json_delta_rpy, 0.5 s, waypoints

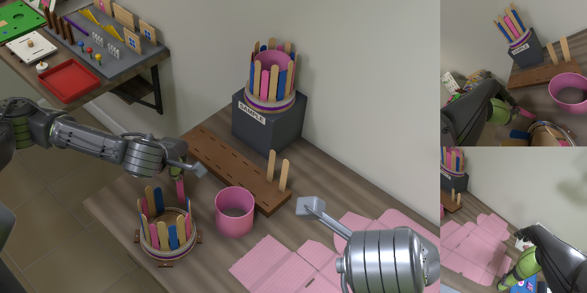R 453 -319 399, 0 0 -100, 100 0 0, 96, tips 15 -12 123, 21 106 124, 4 106 125, -13 107 122, -28 104 102. L 508 184 150, 8 5 -100, -87 -48 -10, 0, tips 15 -39 124, 17 -51 125, 6 -45 63, -10 -43 56, -22 -42 51. Base. Camera 72 -393 1015, 48 49 -73, 71 -70 0

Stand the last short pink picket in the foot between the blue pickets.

{"right": {"position": {"x": -0.6, "y": -0.4, "z": 0.2}, "rotation": {"roll": -0.1, "pitch": -0.1, "yaw": 0.0}}, "left": {"position": {"x": -11.3, "y": -5.7, "z": -2.0}, "rotation": {"roll": 0.0, "pitch": 0.2, "yaw": -0.1}, "thumb": {"thumb_x": 0.9, "thumb_y": -9.0, "thumb_z": -3.6}, "index": {"index_x": 1.5, "index_y": 9.6, "index_z": -3.5}, "middle": {"middle_x": 0.0, "middle_y": -0.1, "middle_z": 0.0}, "ring": {"ring_x": 0.7, "ring_y": 0.4, "ring_z": 0.4}, "little": {"little_x": 0.7, "little_y": 1.0, "little_z": 0.6}}, "base": {"forward": 0.1, "left": -0.2, "turn_left": 0.0}}
